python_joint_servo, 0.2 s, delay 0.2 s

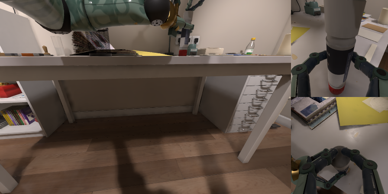R joints 111 -21 -29 34 67 -76 60, 555 211 904, 18 80 -57, 97 -24 -3, 4, tips 0 -7 96, 0 7 97. L joints 107 71 -86 124 -164 47 -12, 551 213 834, 98 -12 -15, -12 -99 0, 24, tips 0 18 96, 0 -17 96. Torso joints 87. Head 39 23. Camera 119 59 753, 72 58 -39, 63 -78 0
right.servo_j([1.944, -0.363, -0.498, 0.586, 1.173, -1.321, 1.052])
right.gripper.move(0.004)
right.move_thumb(0.000, -0.007, 0.096)
right.move_index(0.000, 0.007, 0.097)
left.servo_j([1.867, 1.242, -1.509, 2.165, -2.857, 0.822, -0.209])
left.gripper.move(0.024)
left.move_thumb(0.000, 0.018, 0.096)
left.move_index(0.000, -0.017, 0.096)
torso.move(0.087)
head.move(0.676, 0.400)

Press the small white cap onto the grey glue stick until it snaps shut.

right.servo_j([1.909, -0.363, -0.504, 0.588, 1.164, -1.303, 1.032])
right.gripper.move(0.003)
right.move_thumb(0.000, -0.008, 0.096)
right.move_index(0.000, 0.007, 0.096)
left.servo_j([1.866, 1.240, -1.510, 2.160, -2.856, 0.819, -0.210])
left.gripper.move(0.009)
left.move_thumb(0.000, -0.010, 0.081)
left.move_index(0.000, 0.020, 0.067)
